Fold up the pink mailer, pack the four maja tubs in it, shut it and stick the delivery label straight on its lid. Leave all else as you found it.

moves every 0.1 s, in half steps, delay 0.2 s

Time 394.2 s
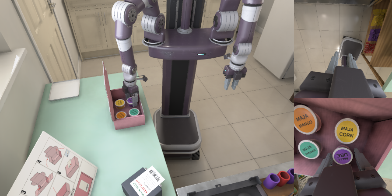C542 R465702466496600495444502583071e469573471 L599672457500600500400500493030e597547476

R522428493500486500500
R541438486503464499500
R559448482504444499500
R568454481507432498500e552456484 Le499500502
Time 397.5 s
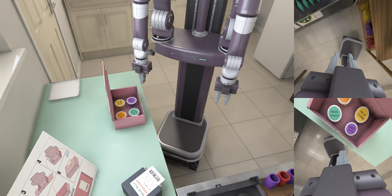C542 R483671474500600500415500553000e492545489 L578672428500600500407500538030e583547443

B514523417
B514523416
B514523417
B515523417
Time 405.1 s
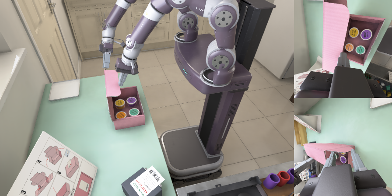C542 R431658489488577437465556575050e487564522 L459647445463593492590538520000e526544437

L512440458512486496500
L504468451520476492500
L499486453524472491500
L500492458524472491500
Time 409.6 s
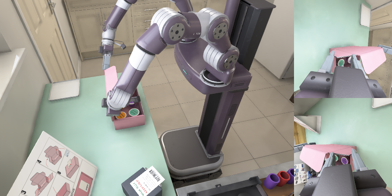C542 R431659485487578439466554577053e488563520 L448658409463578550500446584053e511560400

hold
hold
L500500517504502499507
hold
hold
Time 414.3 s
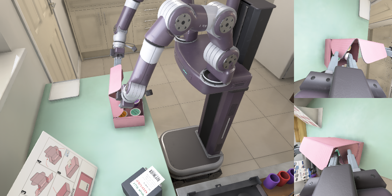C542 R448661479488577438465556575020e496559517 L461661423464577552501445583019e516556406

R504504489500500500492
L501502504
hold
R502504494497498497493 L499502502502502501500
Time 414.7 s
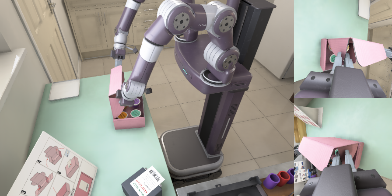C542 R448661477487578438465555576017e496559515 L460661425463578551500445584013e515557408

L499502502502502501494
hold
L501502504
hold
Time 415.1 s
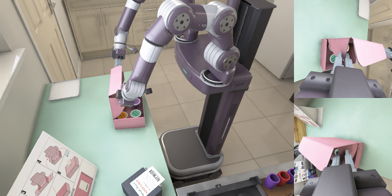C542 R448661477487578438465554576017e496559515 L460661425463578551500445584011e515557407

R506506494 L502504505
R520514498496500501500 L516512508501502504500
R535526502494500504500 L532524511501502509500
R545536505494498504500 L542534514501504509500
R540546505496500505500 L542540514500504506500
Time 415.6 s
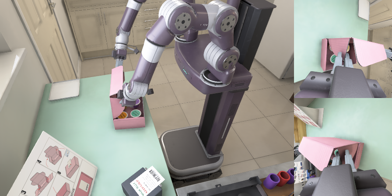C542 R451662478483576437462554575017e499559516 L463663425459576550502446584011e517557408

R532554505497500503500 L535542514500504506500
R528558505496500501500 L527544514501502509500
R528558505495500502500 L522540510501502511500
R527554503496500505500 L523538506499502510500
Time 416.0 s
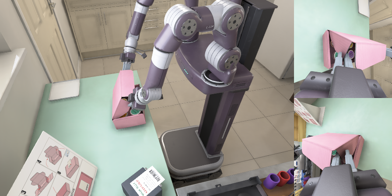C542 R460671479476573436458552574017e503565517 L472672428454574549508448585010e520563408

R525552502496498505500e484542505 L522540503501500511500e501520496
R519550500496498505500 L518538502501500511496
R511536499e478528503 L508526501e504530495
Le506510500
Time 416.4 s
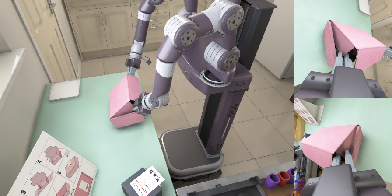C542 R464679480472570435454550573016e502573518 L476680428449571548511450586009e520572407

hold
hold
R502504501498498499490
hold
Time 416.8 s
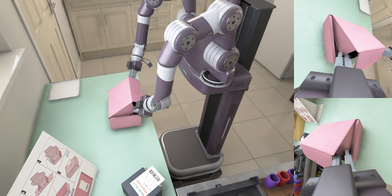C542 R464681480472570434454550573015e501573518 L476681428448571548511450586008e521573407

R500502500499500497500
hold
hold
R500502500498498499500 L502498501502500501504
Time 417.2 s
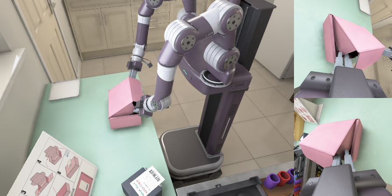C542 R464681480472571435455550574014e501573518 L476681428448571548512450586008e521573407

R500498500500500500500
hold
hold
R502500501
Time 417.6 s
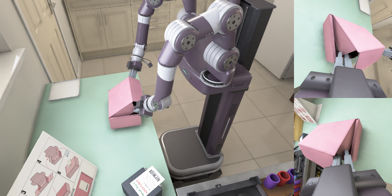C542 R464681480471572436455549575013e501573517 L476681428448571548511450586008e521573407

R502498501500500500500
hold
hold
hold
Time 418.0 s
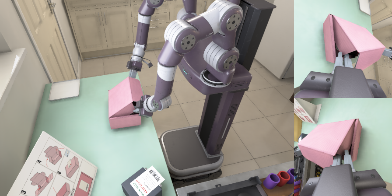C542 R464681480471573438456548576013e502572517 L476681428448571548511450586008e521573407

R502500501496498501504
hold
R500498500498498499508
R500498500
L502498501502502501513
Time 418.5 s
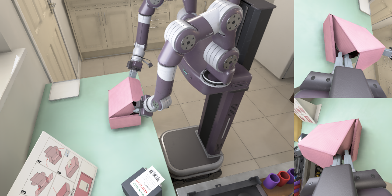C542 R464680480471572437456548576014e502572517 L476681428448571548511450586008e521573407

hold
hold
L511482491500502500500
L527458477498506499500
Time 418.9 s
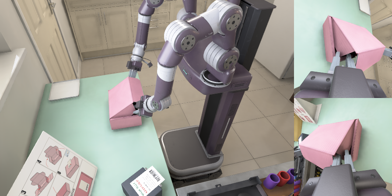C542 R464680480471572437456548576014e502572517 L476681428448571548512450586021e521573407

L530446474492518499500
L519446481482534498500
L508454490474544495500
L503458499472546495500
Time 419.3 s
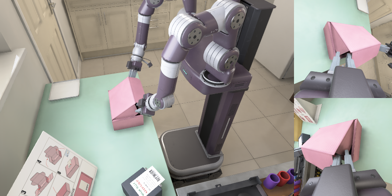C542 R464680480471572437455548575014e502572517 L481671424455574550523456587021e526563405

L499460504472546495500
L495462509472548495510
L490466516473548493500
L488470521475548493521
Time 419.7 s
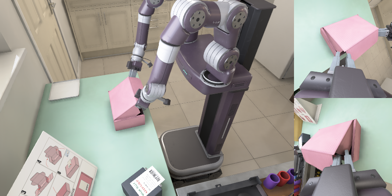C542 R464680480471572437455548575014e502572517 L481663424475585545551472581021e525552410

L486476529474548495500
R502500501498500499500 L485482531474546495511
L484488535474546495500
L484494535474546495512
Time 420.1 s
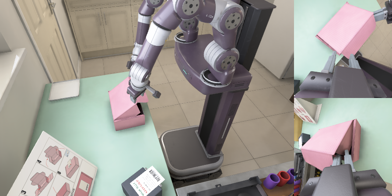C542 R464680480471572437455548575014e502573517 L478658429491593535574483565053e521547418

L486500535474548495500
L488504536473546497511
L490512543476542496500
L489522549478538497508
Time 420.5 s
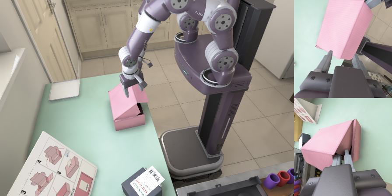C542 R464681480471572437455548575014e502573517 L474658437505599514594490534076e516548428

L491520539485526499500
L498510518494512500500
hold
hold
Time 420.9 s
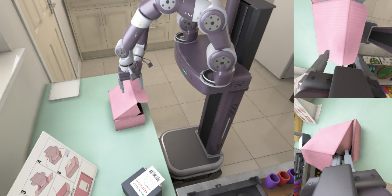C542 R464681480471572436455549575014e502573517 L472662445509600500598491516084e512552436

hold
hold
hold
hold
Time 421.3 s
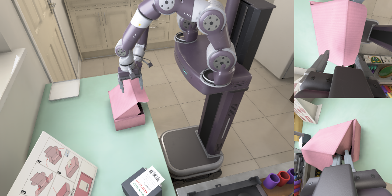C542 R464681480471571436455549575014e502573518 L472662445509600501598491516084e512552436

L503498499
L503498497
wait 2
L502502501500498500500
L513522506501488504500
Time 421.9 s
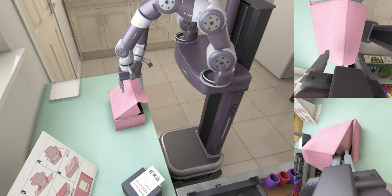C542 R464681480471571436455549575014e502573518 L472662444509600501598491516084e512551436

L521542512500480506503
L520544509501484504500
R503500497500500500510 L511538504501492503500
R503500497500500500508 L504520501
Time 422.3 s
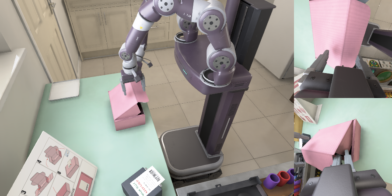C542 R464681480471572436455549575014e502573518 L475670446506600502596494526087e511554437

L504506499
hold
L503498499
hold
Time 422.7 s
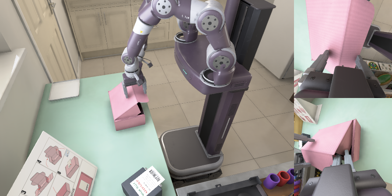C542 R464681480471572437455548575014e502573517 L476672446505600502596495527087e510556438

R501498498
hold
R503494503498498499500
R511478523494496498500
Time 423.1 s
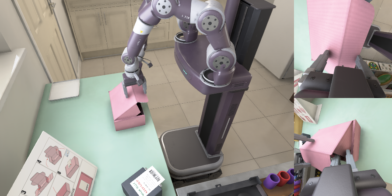C542 R464681480471572436455549575022e502573517 L476672446505600502596495527087e510556438

R519460544497498497500
R522454554509502492500
R524458553521508488500
R526466549529510484500
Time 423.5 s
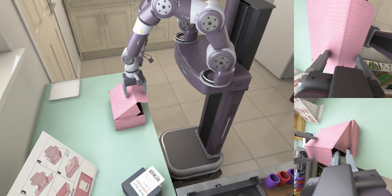C542 R468673490474574438458549576022e505566523 L476672446505600502596495527088e510556438

R527474543532512481503
R530480542532512481500 L503500499500498500500
R534484543532512481500
R536488544534512482500
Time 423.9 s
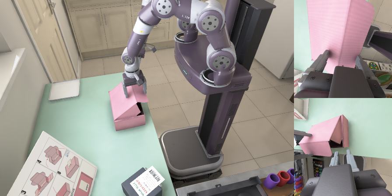C542 R474667499480589459471535589025e511552521 L476672446505600502596495527087e510556438

R537492540534512480500
R541496540532512479500
R542498538532512481503
R538500532529510484500
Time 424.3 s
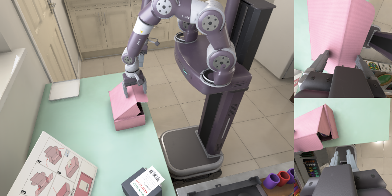C542 R481666507489597479481519596025e509543519 L476672446505600502596495528087e510556438

R531502526524508487500
R528504522521508488500
R522504516515506493500
hold
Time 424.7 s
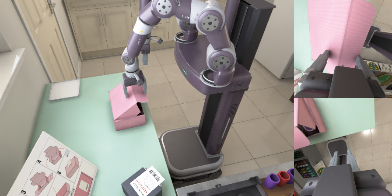C542 R487666513498600497489503599028e500539515 L476672446505600502596495528087e510556438

hold
hold
hold
L499502496497502509500
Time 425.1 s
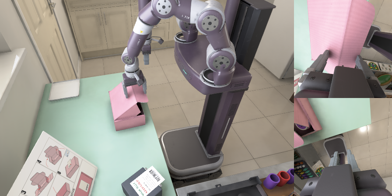C542 R488666514500600500490500600028e499539515 L476672446505600502596495528087e510556438

L494506492494504519490
L490506492495502521500
L489506494495500521487
L487504495495500521500
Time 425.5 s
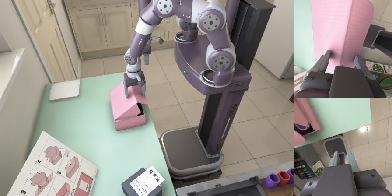C542 R488666514500600500490500600028e499539515 L474673445492600498596508526066e512555438

L489502496496500518487
L490500499
L494500498
L494500498
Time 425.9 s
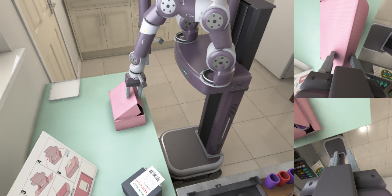C542 R488666514500600500490500600028e499539514 L472674445483598496595518526052e514556439

hold
L500498500500500500500
L500498500500500500491
hold
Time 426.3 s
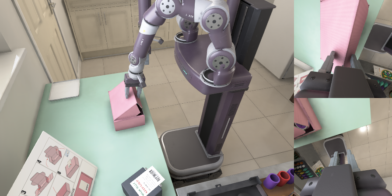C542 R488666514500600500490500599028e499539514 L471674444483598496595517526052e514556439

hold
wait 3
L499502497
L495506496500500500492
L497512497498500506500
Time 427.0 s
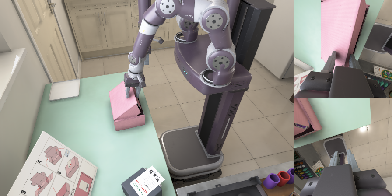C542 R488666514500600500490500600028e499539515 L471674444483598496595518526044e514556439

L506518500496500511497
L514524503495500520500
L518530504493500525500e570552501
R503498499500500500500 L520530505496500518500
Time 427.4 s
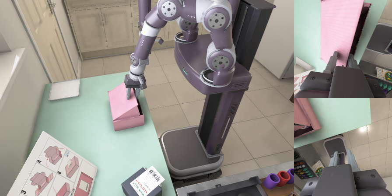C542 R488666514500600500490500600028e499539515 L471677444475596493593526525036e519561439

L521524505501500504511
R500498500 L520516505505500487500
L518508504507500473516
L518506504508500469500
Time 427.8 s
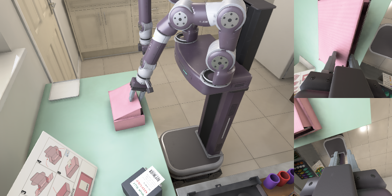C542 R488666514500600500490500600028e498539515 L474682445470595492592531525047e523566440

L516506503508502469500e408472509
L516512501507502473512e425490504
L515520501506500481500e451508502
L513526500504500489500e470522500
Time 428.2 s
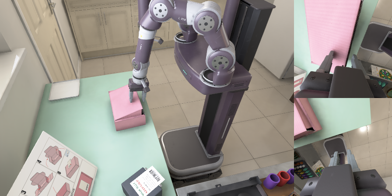C542 R488666514500600500490500599028e498539515 L477683446491600498596509526070e505560442

L511528499501500490500e478526501
L506526500503500491500e481524500
L504522499
L503516499
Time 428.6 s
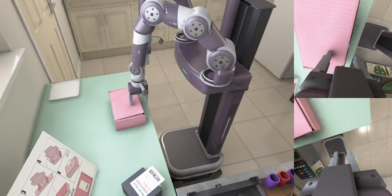C542 R488666514500600500490500600028e498539515 L479689447500600500597500526070e500564442

hold
hold
hold
L503486499
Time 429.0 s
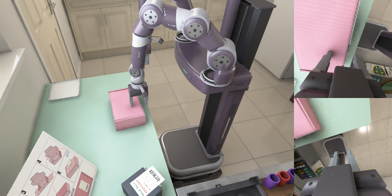C542 R488666514500600500490500600028e498539515 L478690447499600500597501526070e499566442

L505470491501498498500
L510464459500490500500
L517472426501482503500
L520484403501480509500
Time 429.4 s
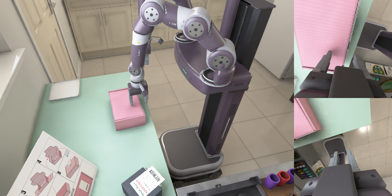C542 R488666514500600500490500599028e498539515 L479685443499600500596501529070e501561439

L522492391499482515497
L523496385497484516500
L523498385495484515500
L524502381495484515493
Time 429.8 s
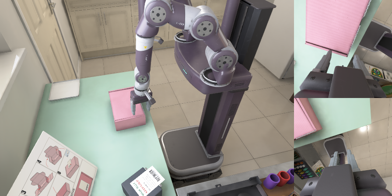C542 R488666514500600500490500600028e498539515 L483683421490600499591509541067e504557423

L522502381492482516489e513504412
L523500383488482515500
L521498383487484514500
L521498384487486514500
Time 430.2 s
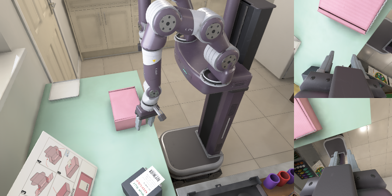C542 R488666514500600500490500600028e498539515 L488684397479598494583521552056e507558404

L521496384487488514500
L521492384487490514500
L520492386485492514500
L519492388483494511500
